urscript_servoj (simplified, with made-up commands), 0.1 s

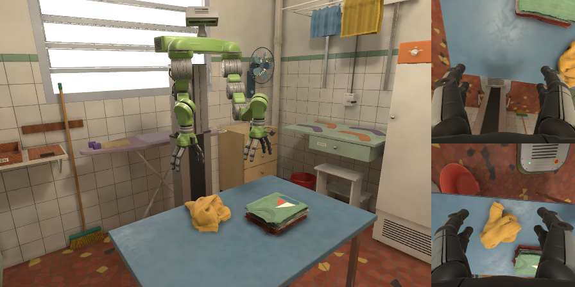R joints 36 -41 88 58 49 -133 -75, 358 -399 194, 0 0 -100, 2 100 0, 120, tips 18 -68 147, 18 68 147, -18 68 147, -18 -68 147. L joints -33 37 1 75 121 147 -116, 522 -91 199, 0 0 -100, 0 -100 0, 126, tips 18 74 147, 18 -74 147, -18 -74 147, -18 74 147. Torso joints 831. Base. Camera 1282 -1101 599, -70 67 -26, 69 72 -2
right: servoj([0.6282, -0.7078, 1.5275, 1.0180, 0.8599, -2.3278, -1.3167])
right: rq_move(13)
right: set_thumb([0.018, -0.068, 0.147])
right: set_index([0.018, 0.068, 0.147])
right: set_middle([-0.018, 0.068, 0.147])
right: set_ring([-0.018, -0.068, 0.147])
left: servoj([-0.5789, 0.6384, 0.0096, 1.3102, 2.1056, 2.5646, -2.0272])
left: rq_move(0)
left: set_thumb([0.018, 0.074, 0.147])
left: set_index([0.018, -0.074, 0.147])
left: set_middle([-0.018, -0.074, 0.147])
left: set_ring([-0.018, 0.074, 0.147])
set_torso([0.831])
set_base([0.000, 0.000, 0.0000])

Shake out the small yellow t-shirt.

right: servoj([0.6203, -0.5933, 1.4569, 0.9355, 0.8176, -2.2635, -1.2816])
right: rq_move(46)
right: set_thumb([0.018, -0.059, 0.146])
right: set_index([0.018, 0.057, 0.146])
right: set_middle([-0.018, 0.057, 0.146])
right: set_ring([-0.018, -0.057, 0.146])
left: servoj([-0.5789, 0.6400, 0.0087, 1.3085, 2.1072, 2.5627, -2.0258])
